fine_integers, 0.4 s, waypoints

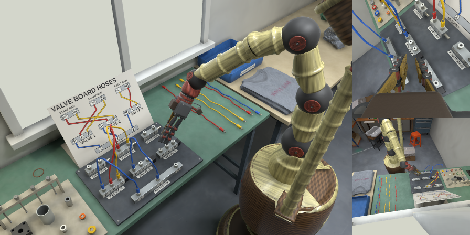R 516 228 149, 19 61 -77, 71 -62 -32, 22. Base. Camera 23 891 1049, 39 -61 -69, -84 -54 -1
51640,22833,14891,-23653,-9230,-5696,2178,0,0,0

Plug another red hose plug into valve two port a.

47207,10352,16261,-25105,-5418,-777,2180,-2,-3,1
